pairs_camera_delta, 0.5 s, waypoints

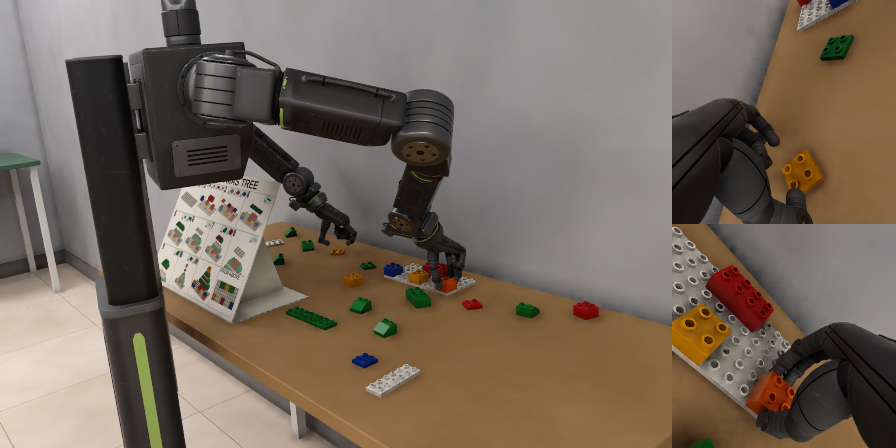R 236 121 1368, 14 97 20, 76 -24 61, 29, tips 12 16 105, 21 57 106, 6 57 105, -9 36 47, -18 35 43. L 6 59 1700, 8 97 25, -97 2 25, 28, tips 13 -11 90, 13 -67 91, 5 -37 62, -8 -34 56, -18 -33 50. Base. Camera 506, -8 -96 -25

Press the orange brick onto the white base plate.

R: position x=-5 y=-33 z=-8 rotation rx=+0.5 ry=+2.0 rz=+0.8 grip=+25 thumb thumb_x=+0 thumb_y=-11 thumb_z=+0 index index_x=-1 index_y=+15 index_z=+0 middle middle_x=+0 middle_y=+15 middle_z=+1 ring ring_x=+0 ring_y=-2 ring_z=+5 little little_x=+0 little_y=-2 little_z=+4 | L: position x=+2 y=+25 z=+7 rotation rx=+0.5 ry=+0.1 rz=+0.0 grip=-1 thumb thumb_x=+0 thumb_y=-1 thumb_z=+0 index index_x=+0 index_y=+0 index_z=+0 middle middle_x=-1 middle_y=+0 middle_z=+0 ring ring_x=+0 ring_y=+0 ring_z=+0 little little_x=+0 little_y=+0 little_z=-1 | base forward=+0 left=+0 turn_left=+0.0
